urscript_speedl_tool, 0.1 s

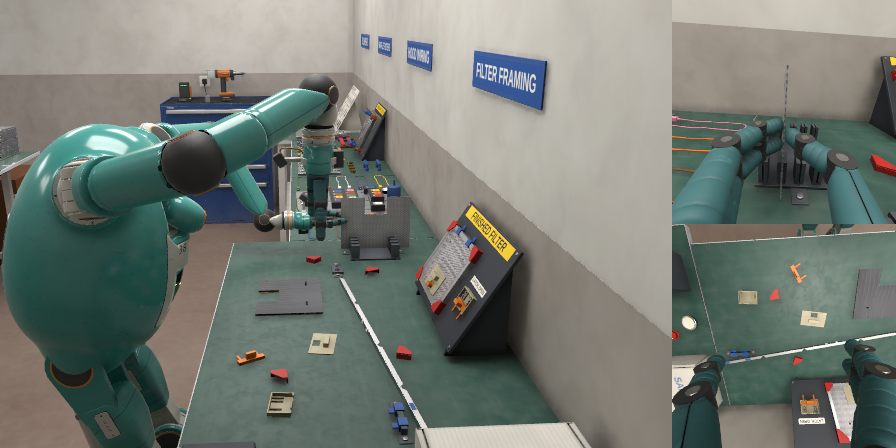R -33 354 1141, 0 100 0, -6 0 100, 126, tips 0 -75 146, 12 74 147, -12 74 147. L 15 577 1857, 100 2 6, 6 -1 -100, 0, tips 0 8 146, 12 -8 147, -12 -8 146. Base. Camera 676, 0 30 95, 100 0 0

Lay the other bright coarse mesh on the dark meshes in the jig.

speedl(in_tool([0.000, 0.000, 0.000, 0.00, 0.00, 0.00]), a=5) # right
rq_move(0) # right
set_thumb([0.000, 0.000, 0.000]) # right
set_index([0.000, 0.000, 0.000]) # right
set_middle([0.000, 0.000, 0.000]) # right
speedl(in_tool([0.000, 0.000, 0.000, 0.00, 0.00, 0.00]), a=5) # left
rq_move(255) # left
set_thumb([0.000, -0.075, -0.044]) # left
set_index([0.000, 0.057, -0.031]) # left
set_middle([0.000, 0.062, -0.028]) # left
set_base([0.000, 0.000, 0.00])
